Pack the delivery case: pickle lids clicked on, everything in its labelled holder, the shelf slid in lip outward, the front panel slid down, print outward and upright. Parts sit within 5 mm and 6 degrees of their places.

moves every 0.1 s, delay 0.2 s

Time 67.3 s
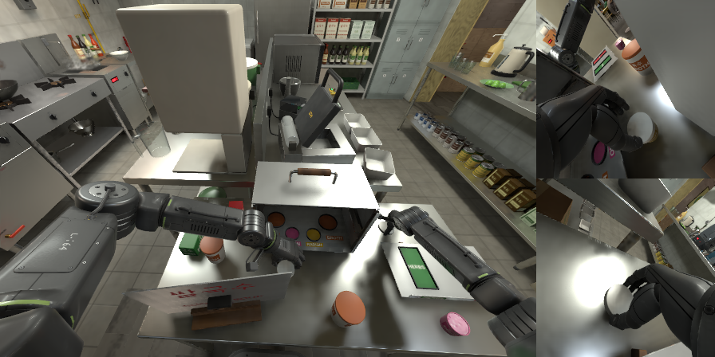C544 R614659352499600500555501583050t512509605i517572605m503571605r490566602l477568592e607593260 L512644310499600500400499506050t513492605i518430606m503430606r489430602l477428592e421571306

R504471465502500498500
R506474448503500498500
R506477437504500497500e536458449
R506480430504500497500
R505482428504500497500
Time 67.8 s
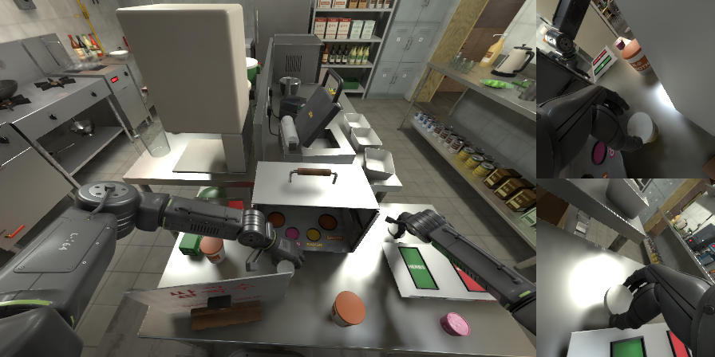C544 R616649338502600504556496583050t512509605i517572605m503571605r490566602l477568592e618584246 L512644310500600500400500506050t513492605i518430606m503430606r489430602l477428592e421571306

R505484427504499498500
R504487427503499498500
R504490427503498498500
R505493426503498498500
R507495425504499498500
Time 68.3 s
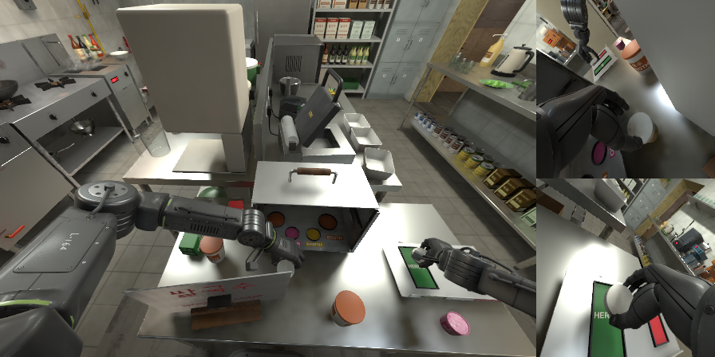C544 R619643311507599510555487583049t512509605i517572605m503571605r490566602l477568592e628554234 L512643310499600500400499506050t513492605i518430606m503430606r489430602l477428592e420571306

R508497425504499498500
R508497429504500498500
R508498435504500498500
R506503451
R504508467
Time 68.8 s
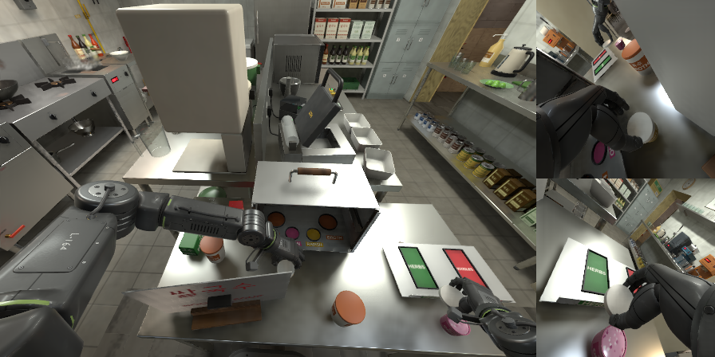C544 R623641283511598516553480582049t512509605i517572605m503571605r490566602l477568592e627535235 L512643310500600500400500506050t513492605i518430606m503430606r489430602l477428592e421571306

R501508483
R500505492500501500500
hold
hold
hold
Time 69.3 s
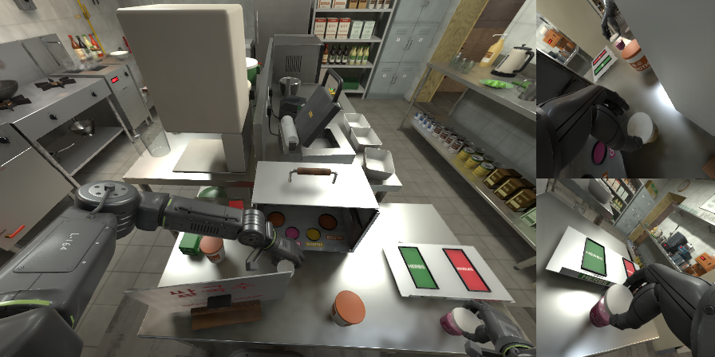C544 R624644275511598518554479582049t512509605i517572605m503571605r490566602l477568592e627536234 L512643310499600500400499506050t513492605i518430606m503430606r489430602l477428592e421571306

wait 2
R499502499
R499504498
R499506498501500500500
R500506497
R500507498
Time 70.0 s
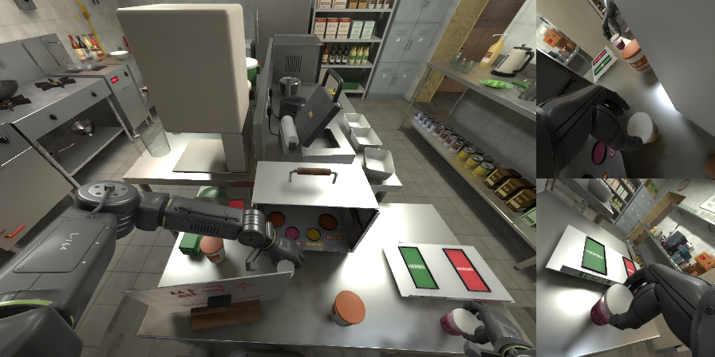C544 R624645275511598518554479582049t512509605i517572605m503571605r490566602l477568592e627537234 L512643310499600500400499506050t513492605i518430606m503430606r489430602l477428592e421571306

R500507498501500500500
R499507498
R499507499
R499506499
R499505499
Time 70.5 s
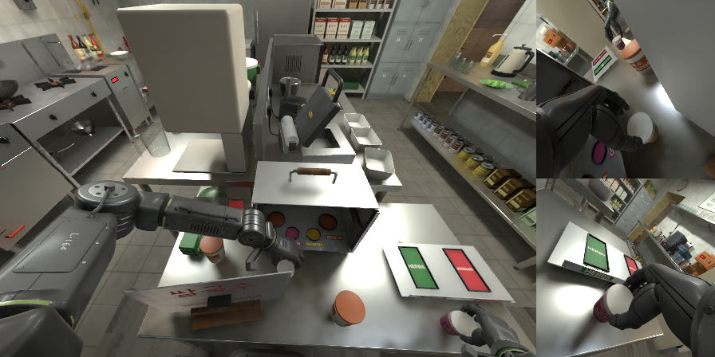C544 R624648274511598519554478581049t512509605i517572605m503571605r490566602l477568592e628541233 L512643310499600500400499506050t513492605i518430606m503430606r489430602l477428592e421571306

R499503500
R500502501
R502501503
R503500504
R502500504499500501500
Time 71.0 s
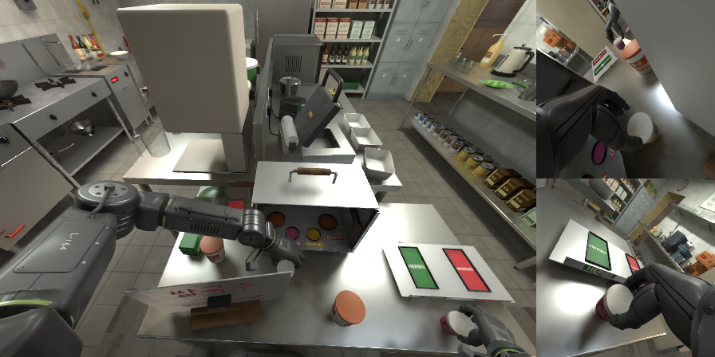C544 R624650275511598519554478581049t512509605i517572605m503571605r490566602l477568592e628543232 L512643310499600500400499506050t513492605i518430606m503430606r489430602l477428592e421571306

R501501502497500503500
R501502502492500505500
R501503501488500508500
R500503501487500509500
R499502499489500508500
